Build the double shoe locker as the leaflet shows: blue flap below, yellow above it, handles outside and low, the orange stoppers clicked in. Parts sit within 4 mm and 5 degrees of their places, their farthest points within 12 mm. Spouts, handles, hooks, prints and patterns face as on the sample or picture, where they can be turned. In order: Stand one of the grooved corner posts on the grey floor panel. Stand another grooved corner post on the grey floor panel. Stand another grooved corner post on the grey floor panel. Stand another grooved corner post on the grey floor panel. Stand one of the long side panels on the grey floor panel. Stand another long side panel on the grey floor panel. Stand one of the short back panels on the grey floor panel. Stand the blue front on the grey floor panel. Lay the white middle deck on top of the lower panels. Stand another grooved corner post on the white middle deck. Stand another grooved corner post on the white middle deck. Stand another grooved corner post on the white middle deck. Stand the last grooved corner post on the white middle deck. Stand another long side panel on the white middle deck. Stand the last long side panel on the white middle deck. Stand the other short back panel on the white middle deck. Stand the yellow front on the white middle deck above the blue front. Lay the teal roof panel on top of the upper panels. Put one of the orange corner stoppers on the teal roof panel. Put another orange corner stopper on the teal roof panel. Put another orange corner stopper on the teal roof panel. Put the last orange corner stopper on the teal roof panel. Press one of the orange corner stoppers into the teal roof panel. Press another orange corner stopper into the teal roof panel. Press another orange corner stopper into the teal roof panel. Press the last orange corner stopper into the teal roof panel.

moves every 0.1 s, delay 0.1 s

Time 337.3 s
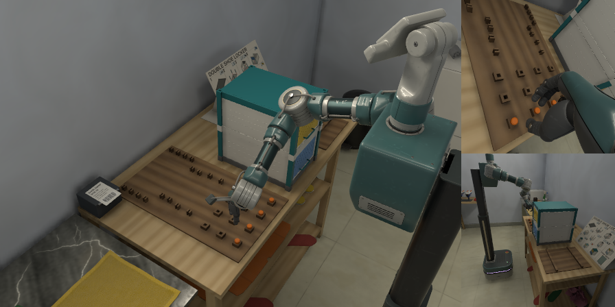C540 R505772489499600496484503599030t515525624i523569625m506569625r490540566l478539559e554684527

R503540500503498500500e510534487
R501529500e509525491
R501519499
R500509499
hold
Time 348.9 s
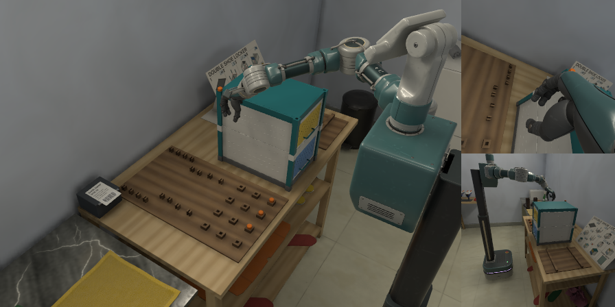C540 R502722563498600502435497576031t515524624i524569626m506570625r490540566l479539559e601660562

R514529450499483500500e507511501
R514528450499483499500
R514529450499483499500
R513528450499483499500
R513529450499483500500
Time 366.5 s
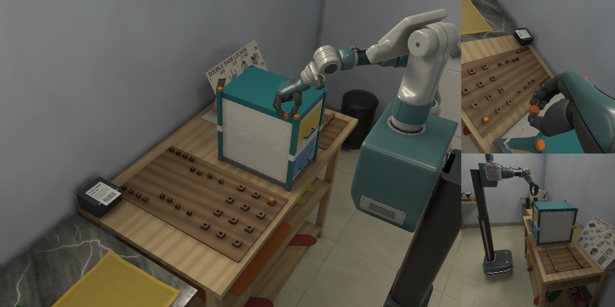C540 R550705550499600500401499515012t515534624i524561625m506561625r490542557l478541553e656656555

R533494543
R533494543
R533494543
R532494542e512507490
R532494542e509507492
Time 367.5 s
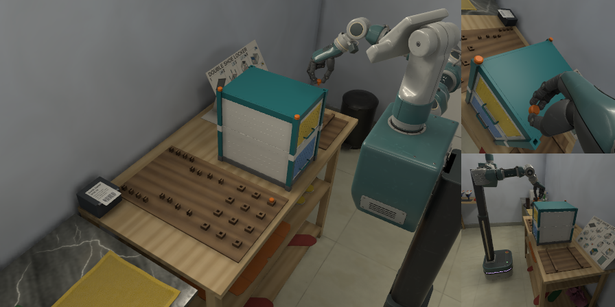C540 R583699597499600500401499516012t516534624i524561625m506561625r490542557l478541553e672662545

R516523521
R508526509
R503521502
R501512499
R501505498
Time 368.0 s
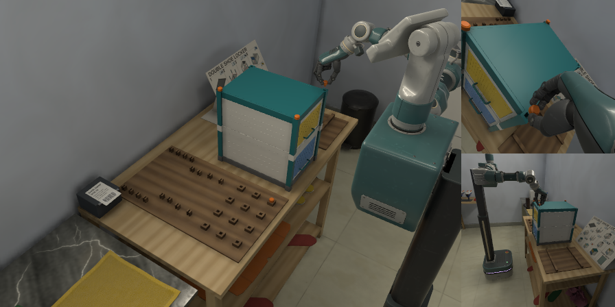C540 R591709608500600500401500516012t516534624i524561625m506561625r490542557l478541553e671662546

hold
hold
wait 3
R500499497
hold
hold
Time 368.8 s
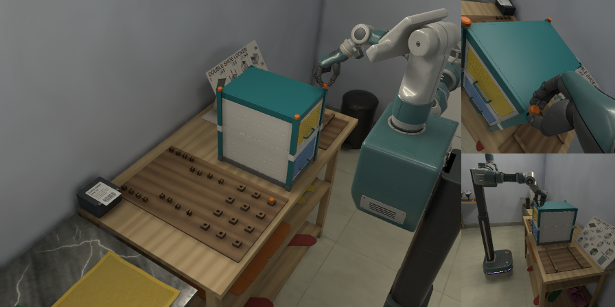C540 R591710607500600501401500516012t516534624i524561625m506561625r490542557l478541553e672662546

R500499498
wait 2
R501500499502500501500
R502502500503500502500
R503505500504500503500
R502507500503500503500
R501509499
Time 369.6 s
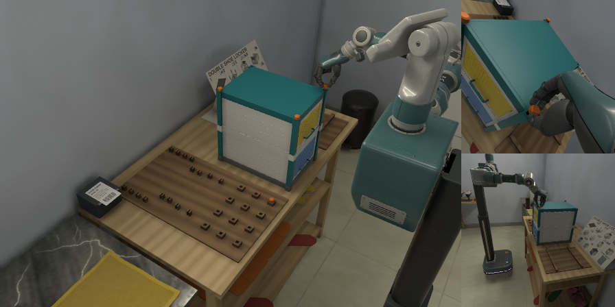C540 R592712608497600505401496516012t516534624i524561625m506561625r490542557l478541553e673662545

R500509499
R500506498
hold
hold
hold
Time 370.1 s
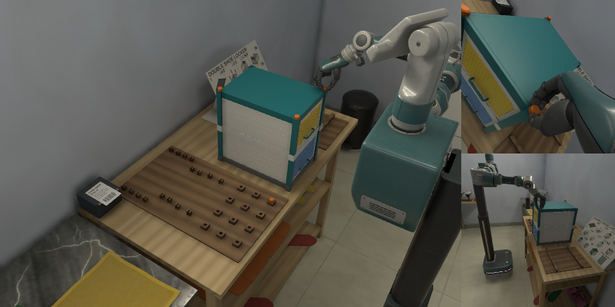C540 R592715609496600505401495516012t516534624i524560625m506561625r490542557l478541553e674662544

Rt500504499i499498500m500499500
Rt501500500i500499500m500499500
Rt500499500i500501500m500501500
Rt500498500i500502500m500502500
Rt500498500i500503500m500503500
Rt500497500i500504500m500503500
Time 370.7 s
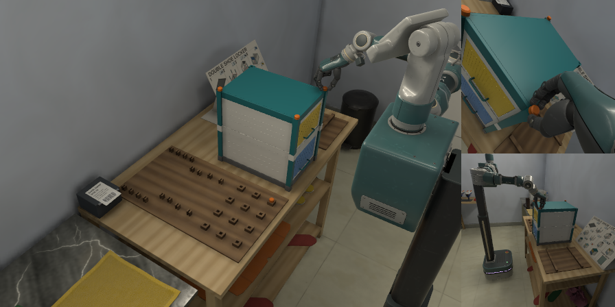C540 R592715608496600505401495516016t516532624i524562625m506562625r490542557l478541553e674662544

Rt500494500i500508500m500506500r500499502l500500502
Rt500494500i500509500r500500504
Ri500508500r500499504l501497503
Rl501498503
Ri500501500r500500502l501499503
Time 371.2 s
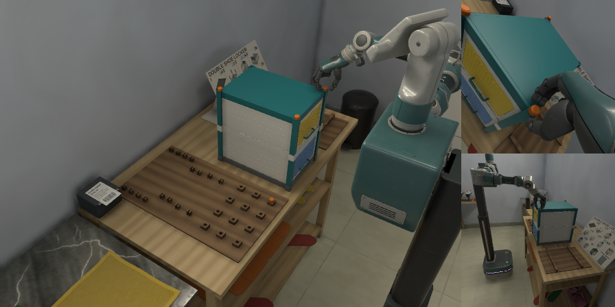C540 R592715609496600505401495516030t515525624i524572625m506569625r490542561l479539555e674663544

Ri500498500r500500502l500500502
R500494498i500497500l500500502
R500484498r500500502l500500502
R495477491500501500500r500500502e500505499
R486478479500503500500e503506497
R476484466500506499500r500499501e505501496
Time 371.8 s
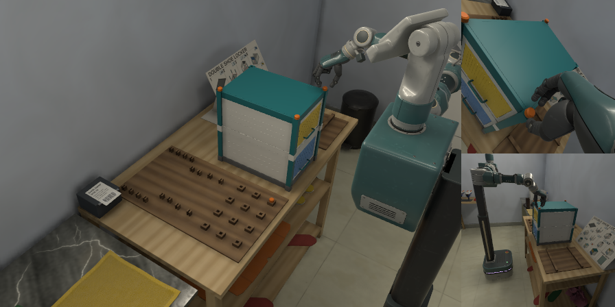C540 R591710608496600505401496516030t515525624i524570625m506569625r490541564l479539559e674663544

R470492458499508499500r500499501e502499498
R467498454499508499500
R466499453499508500500
R466500453499508500500
R466499453498509500500
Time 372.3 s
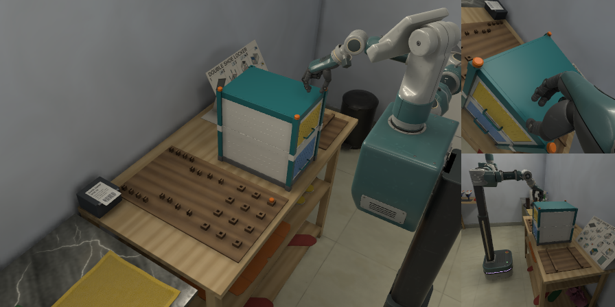C540 R576706588498600505404497528030t515525624i524570625m506569625r490540566l479539559e675663543

R466499453498509500500
R466499453498509500500
R466500453499508500500
R466500453499508500500
R467504454499508500500
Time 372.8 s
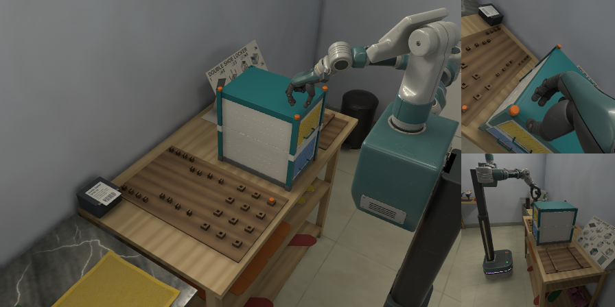C540 R559706564499600502409498542030t515525624i524570625m506569625r490540566l479539559e665659550

R468509455498509500500e455489520
R471521460498508499500e453490519
R476533467499506500500e456496515
R484545475500504500500e462506510
R491551484500503500500e474512508
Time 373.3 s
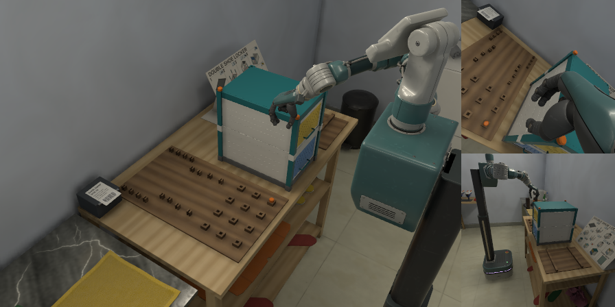C540 R543715543500600500415500553030t515525624i524570625m506569625r490540566l479539559e642654561

R497554493
R500556497
R500557498
R500556498e484520501
R500556499e483521500
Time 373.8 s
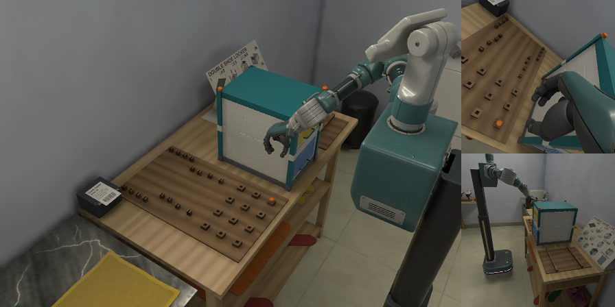C540 R541743539500600499417501555030t515525624i524570625m506569625r490540566l479539559e630663563

R500556499e482525498
R501556499e483527497
R500554499e484529495
R500550499e485527494
R500543499e487523494
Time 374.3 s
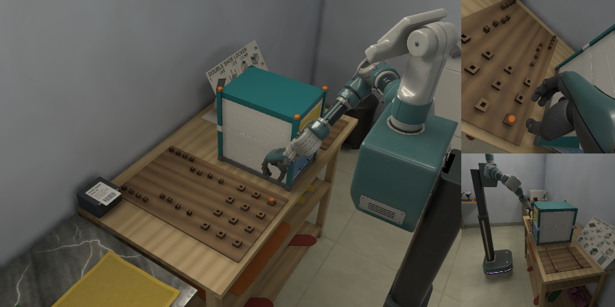C540 R541772539500600499417501555030t515525624i524570625m506569625r490540566l479539559e620676562

R500533499
R501523499
R500513499
R500505499
hold
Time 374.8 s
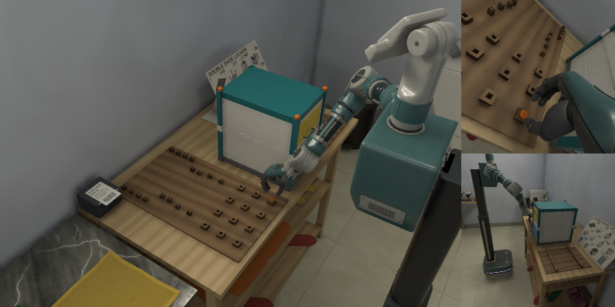C540 R541788539500600499417501555030t515525624i524570625m506569625r490540566l479539559e615685559

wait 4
R500500500
hold
hold
hold
R501506498
